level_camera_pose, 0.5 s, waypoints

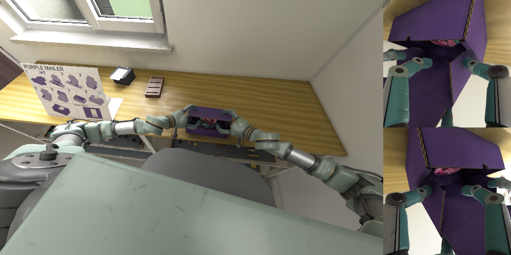R 167 548 369, -46 50 73, -78 -62 -7, 63, tips 0 -40 147, 34 19 147, -35 19 147. L 12 548 396, 67 50 55, -72 62 32, 63, tips 0 40 147, 34 -20 146, -34 -19 146. Base. Head 15 59. Camera 666, 0 86 51, 100 0 0
R542637342454550573422438493063t500500500i500500500m500500500 L503637349567550555428562532063t500500500i500500500m500500500 B500500500 E500500

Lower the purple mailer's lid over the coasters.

R543637342454550573422438493072t500493500i507504500m495505500 L503637349568549555429562532061t500498499m501500500 E499500
